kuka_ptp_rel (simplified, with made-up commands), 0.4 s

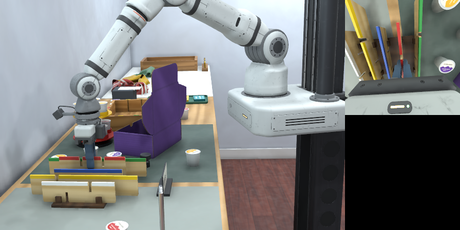R joints -18 56 82 0 41 34, 658 191 66, 0 0 -100, -28 -96 0, 4. Torso joints 583. Base. Camera 619 1428 509, -16 -96 -25, -98 17 -3

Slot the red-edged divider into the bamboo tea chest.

PTP_REL {A1 3.06, A2 -8.37, A3 4.37, A4 -0.01, A5 3.92, A6 -3.33}
GRIP(0.0)
